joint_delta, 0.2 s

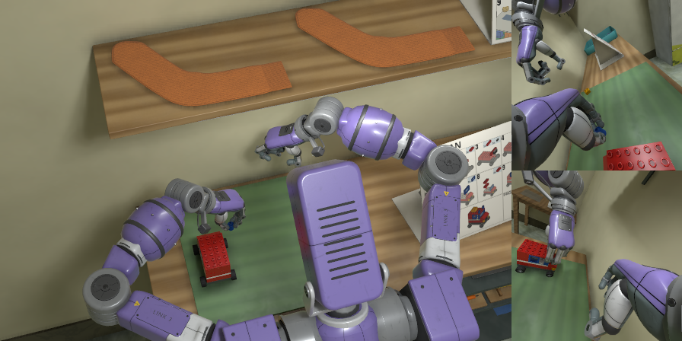R joints 134 32 -91 84 105 -60 -9, 588 -27 1011, 0 0 -100, 50 87 0, 25, tips 16 19 106, 16 74 108, 6 43 74, -10 40 66. L joints 129 57 -96 108 111 -54 -29, 496 127 928, 0 -1 -100, -29 96 -1, 8, tips 16 -33 124, 23 -56 125, 6 -56 126, -10 -42 56. Torso joints 346. Base. Camera -371 313 2361, 57 -16 -81, -28 -96 0

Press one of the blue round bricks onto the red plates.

R500500500499500500499501t501500500i500500500m500501499r500500500 L484532516484535460419492t499488497i499505498m500507497r500501501 B500500500
